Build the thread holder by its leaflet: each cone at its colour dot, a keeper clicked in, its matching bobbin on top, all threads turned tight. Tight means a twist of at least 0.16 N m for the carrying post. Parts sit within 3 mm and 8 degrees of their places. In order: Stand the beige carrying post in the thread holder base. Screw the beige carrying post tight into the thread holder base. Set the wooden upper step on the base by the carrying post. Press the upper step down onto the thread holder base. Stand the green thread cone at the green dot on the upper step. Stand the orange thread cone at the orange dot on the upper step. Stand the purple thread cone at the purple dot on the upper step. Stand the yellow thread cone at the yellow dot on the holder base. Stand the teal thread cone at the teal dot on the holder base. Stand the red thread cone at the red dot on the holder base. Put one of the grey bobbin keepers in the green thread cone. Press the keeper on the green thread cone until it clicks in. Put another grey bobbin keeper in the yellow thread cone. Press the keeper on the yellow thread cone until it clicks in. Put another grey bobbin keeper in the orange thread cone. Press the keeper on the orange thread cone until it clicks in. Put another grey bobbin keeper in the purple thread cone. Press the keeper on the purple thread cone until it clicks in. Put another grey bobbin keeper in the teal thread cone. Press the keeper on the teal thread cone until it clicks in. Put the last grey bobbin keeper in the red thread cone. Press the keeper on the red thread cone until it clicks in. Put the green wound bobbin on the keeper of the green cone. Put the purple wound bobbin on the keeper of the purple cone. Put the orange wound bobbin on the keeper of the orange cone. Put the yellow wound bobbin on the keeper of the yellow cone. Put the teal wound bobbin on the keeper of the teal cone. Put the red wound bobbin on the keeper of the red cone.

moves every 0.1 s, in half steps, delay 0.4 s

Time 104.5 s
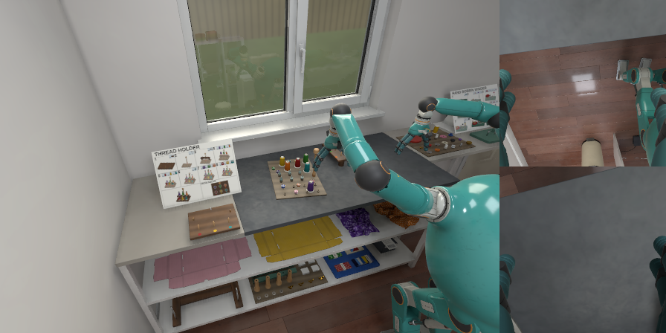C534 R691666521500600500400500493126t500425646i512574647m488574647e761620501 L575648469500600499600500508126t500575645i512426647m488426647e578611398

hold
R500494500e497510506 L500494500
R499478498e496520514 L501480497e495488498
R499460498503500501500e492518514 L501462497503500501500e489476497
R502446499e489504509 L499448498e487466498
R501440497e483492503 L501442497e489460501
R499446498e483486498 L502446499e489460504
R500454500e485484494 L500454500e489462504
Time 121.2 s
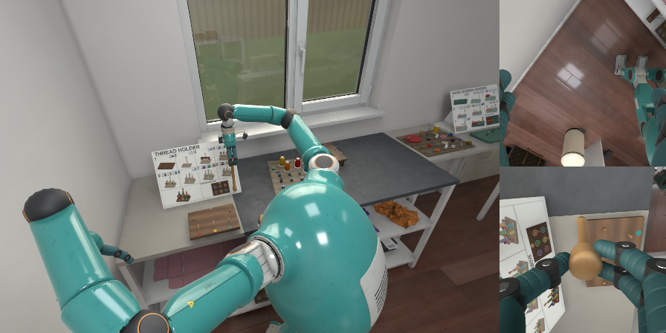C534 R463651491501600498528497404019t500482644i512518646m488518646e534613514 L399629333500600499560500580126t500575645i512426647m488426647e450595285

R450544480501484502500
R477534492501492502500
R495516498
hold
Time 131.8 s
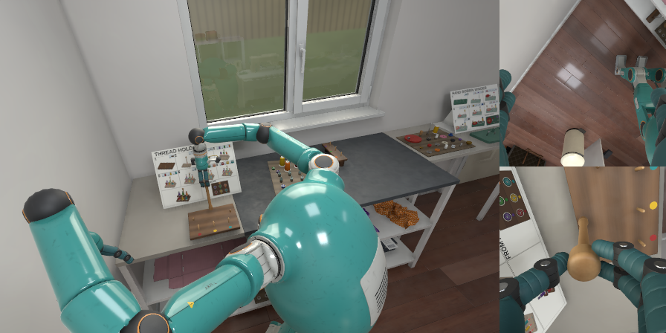C534 R435670480500600500498500400020t500481644i512516646m488518646e505623501 L399629333500600500560500580126t500575645i512426647m488426647e450595285

R498500501500606500500
R498500501500606500500
R498500501500606500500
R499500503500606500500e503492501
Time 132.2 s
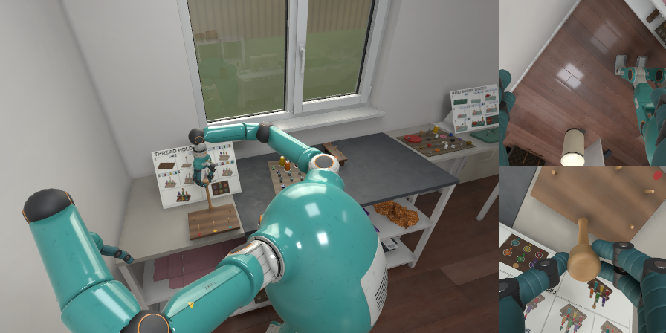C534 R435670480500600500428500430019t500481644i512516646m488518646e505622501 L399629333500600500560500580126t500575645i512426647m488426647e450595285

R499500503500606500500
R499500503500606500500
R499500503500606500500e502488499
R499500503500606500500
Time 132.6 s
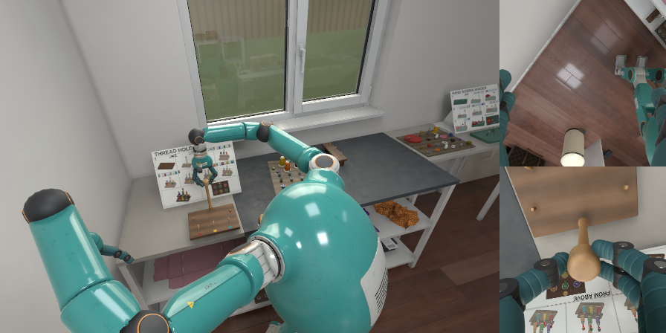C534 R435670480500600500400500502019t500481644i512516646m488518646e505621501 L399629333500600500560500580126t500575645i512426647m488426647e450595285

R499500503500606500500
R499500503500606500500
R501500502500606500500e503488498
R501500502500606500500
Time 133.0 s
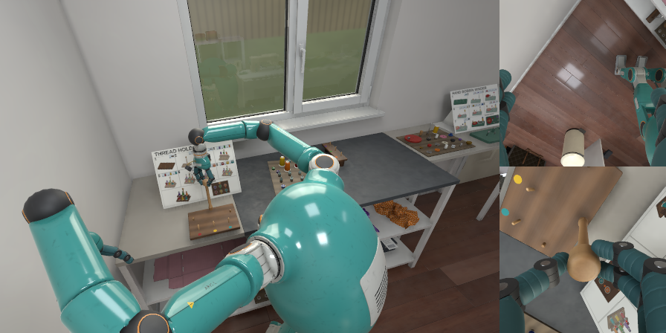C534 R434670480500600500430500572019t500481645i512516646m488518646e505619501 L399629333500600500560500580126t500575645i512426647m488426647e450595285

R501500502500606500500
R501500502500606500500
R501500502500598500500e502490499
R501500502500562500500
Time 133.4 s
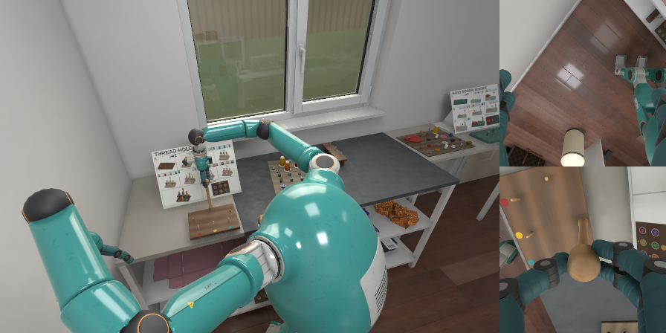C534 R434670480500600500502500600019t500481645i512516646m488518646e506617501 L399629333500600500560500580126t500575645i512426647m488426647e450595285

R502500499500524500500
Rt500520491i500484493m500482493
Rt500523489i500482492m500481492
R500500500500498500500t500518493i500486495m500485495
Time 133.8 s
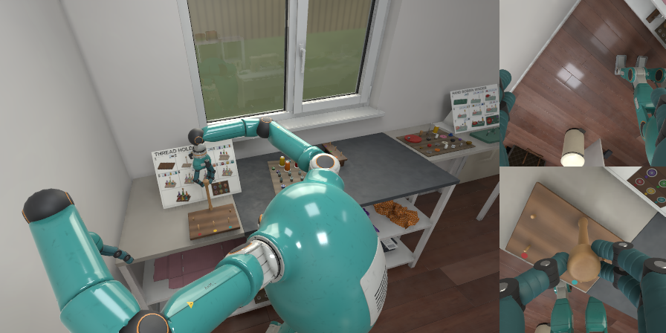C534 R434671480500600500568500574019t500481645i512516646m488518646e506616500 L399629333500600500560500580126t500575645i512426647m488426647e450595285

R500500500500494500500t500506498i500495499m500495499
R500500500500484500500t500499500i500501500m500501500
R502500499500452500500t500498500i500502500m500502500
R502500499500416500500t500497500i500503500m500503500
R500500500500396500500t500497500i500504500m500504500e504504503
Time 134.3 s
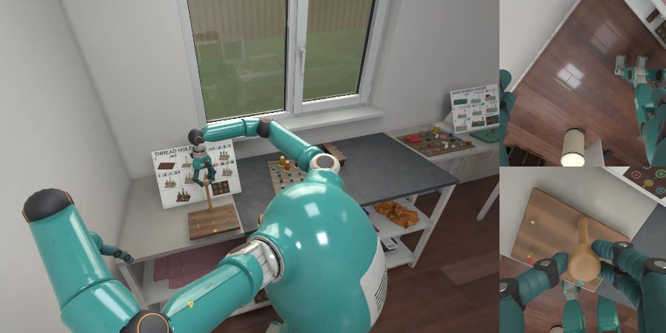C534 R434671480500600501571500571019t500480645i512516646m488518646e506615500 L399629333500600500560500580126t500575645i512426647m488426647e450595285

R500500500500390500500t500496500i500506500m500505500
R500498500500386500500t500498500
R500502500500386500500
R500500500500386500500e501506502
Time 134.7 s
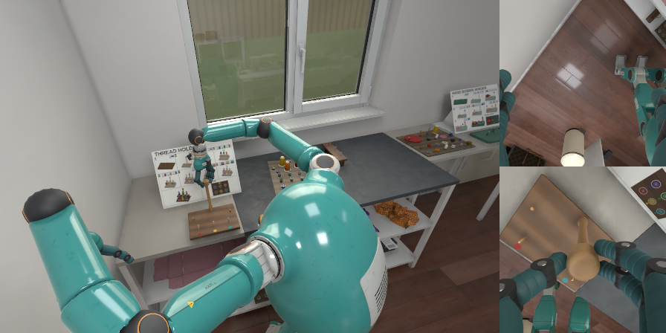C534 R434670480500600501551500586025t500478645i512519646m488520646e506617501 L399629333500600500560500580126t500575645i512426647m488426647e450595285

R500500500500386500500t500499500i500501500m500501500
R500498500501386502500
R500500500500386500500
R501500502500386500500e501506502
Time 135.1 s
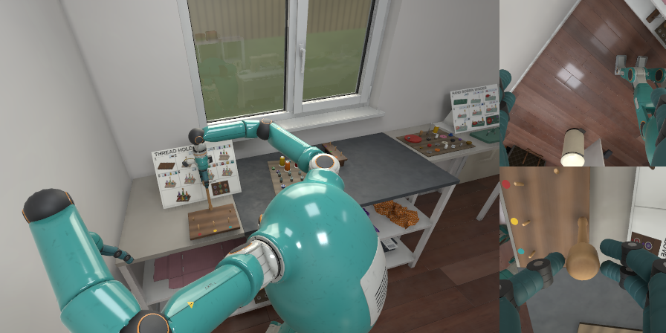C534 R434670480500600500462500592034t500474645i512524646m488525647e506618501 L399629333500600500560500580126t500575645i512426647m488426647e450595285

R501502502500386500500
R500500500500386500500
R500500500500388500500e497502499
R498500501501386502500
